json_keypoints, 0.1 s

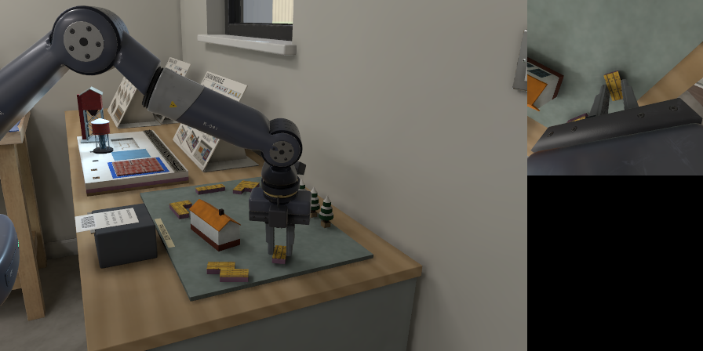R 653 -160 35, 8 13 -99, 85 -53 0, 24. Base. Camera 317 -851 452, 37 87 -33, 92 -39 1
{"arm": {"points": [642.9, -175.7, 153.6, 634.2, -148.4, 35.0, 671.9, -171.7, 35.2]}, "base": [0.0, 0.0, 0.000]}

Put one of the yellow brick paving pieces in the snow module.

{"arm": {"points": [642.7, -175.1, 175.8, 637.1, -149.6, 57.1, 669.1, -169.4, 57.4]}, "base": [0.1, 0.1, -0.001]}
